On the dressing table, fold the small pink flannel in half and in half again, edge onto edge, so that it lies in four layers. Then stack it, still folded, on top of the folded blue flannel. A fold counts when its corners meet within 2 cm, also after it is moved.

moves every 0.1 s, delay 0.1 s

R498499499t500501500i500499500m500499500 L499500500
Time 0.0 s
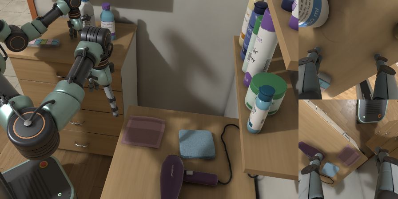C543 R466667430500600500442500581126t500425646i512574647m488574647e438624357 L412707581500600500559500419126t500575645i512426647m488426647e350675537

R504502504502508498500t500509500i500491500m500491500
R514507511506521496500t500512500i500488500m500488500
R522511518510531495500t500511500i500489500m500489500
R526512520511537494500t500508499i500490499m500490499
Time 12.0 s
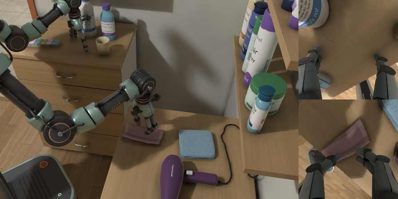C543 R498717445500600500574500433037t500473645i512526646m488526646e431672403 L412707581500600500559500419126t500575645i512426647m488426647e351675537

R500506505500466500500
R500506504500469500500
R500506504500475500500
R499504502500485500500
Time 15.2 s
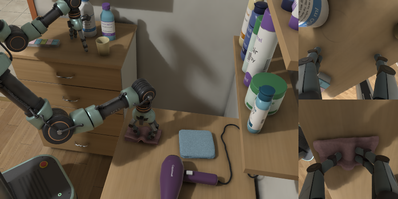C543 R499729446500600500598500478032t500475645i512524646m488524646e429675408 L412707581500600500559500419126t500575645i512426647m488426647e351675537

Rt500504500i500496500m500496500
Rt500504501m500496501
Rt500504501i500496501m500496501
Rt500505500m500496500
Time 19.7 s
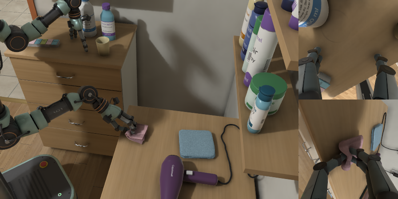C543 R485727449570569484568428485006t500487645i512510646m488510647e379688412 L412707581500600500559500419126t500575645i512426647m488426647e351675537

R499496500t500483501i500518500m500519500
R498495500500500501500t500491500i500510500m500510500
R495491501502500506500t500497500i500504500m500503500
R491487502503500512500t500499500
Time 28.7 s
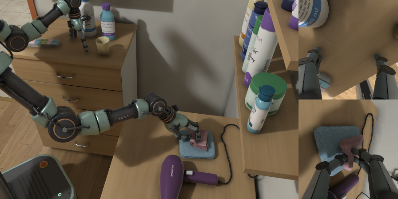C543 R546722435566575498575434498006t500492644i512515646m488515647e434670406 L412707581500600500559500419126t500575645i512426647m488426647e351675537

hold
hold
R499499501
Rt500510495
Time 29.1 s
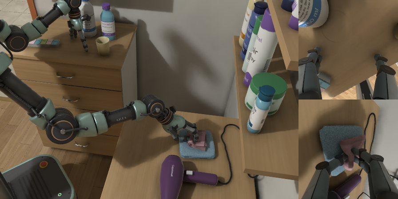C543 R545723435566575499575434498006t500492644i512515646m488515647e433671405 L412707581500600500559500419126t500575645i512426647m488426647e351675537

R499498500t500503498i500495498m500495497
R499497500t500488501i500507500m500506499
R499496500t500479501i500514500m500514499
R498495500t500478501i500516500m500515500
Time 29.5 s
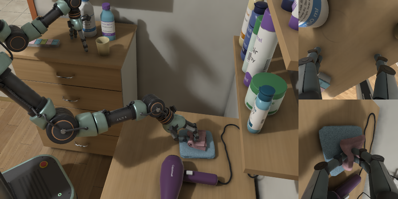C543 R545723435566575499575434498014t500486645i512517646m488517646e433671405 L412707581500600500559500419126t500575645i512426647m488426647e351675537

R498495500t500484500i500511500
R497495500t500490500i500505500m500505500
R491488500t500492500
R484478500500500502500
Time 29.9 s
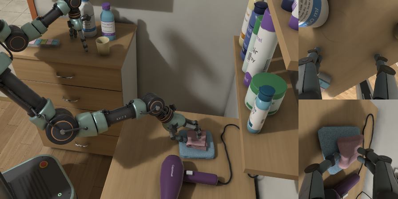C543 R544719435566576499575434498046t500467645i512530646m488530646e432671403 L412708581500600500559500419126t500575645i512426647m488426647e351675537

R479468500500500506500t500500501
R476463501500500511500t500503500
R475461501500500515500
R477463501500500516500
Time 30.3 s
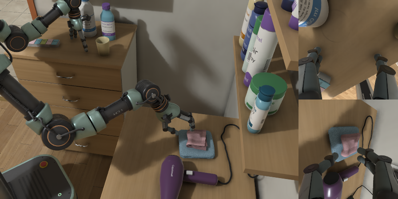C543 R535707435557582499582443498046t500467646i512530646m488530646e432670398 L412707581500600500559500419126t500575645i512426647m488426647e351675537

R481469501501500513500t500501500
R485476501501500509500
R490486500
R496494500
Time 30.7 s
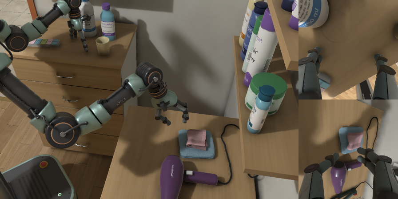C543 R528696435543590499590457498044t500469645i512530646m488530646e437665395 L412707581500600500559500419126t500575645i512426647m488426647e351675537

hold
hold
hold
hold
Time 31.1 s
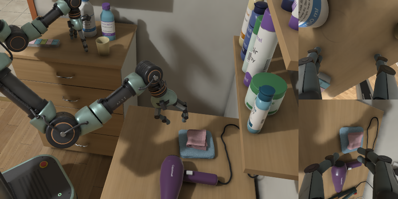C543 R528695435542591499591458498044t500469645i512530646m488530646e438665395 L412707581500600500559500419126t500575645i512426647m488426647e351675537

hold
hold
hold
hold
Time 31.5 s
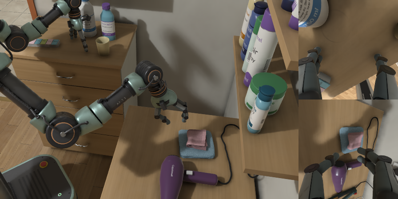C543 R528695435542591499591458498044t500469645i512530646m488530646e438665395 L412707581500600500559500419126t500575645i512426647m488426647e351675537

hold
hold
hold
hold
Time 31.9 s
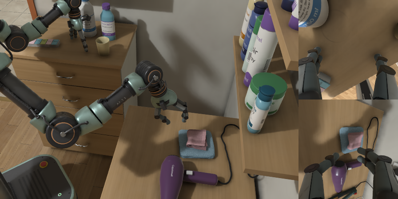C543 R528695435542591499591458498044t500469645i512530646m488530646e438665395 L412707581500600500559500419126t500575645i512426647m488426647e351675537

done
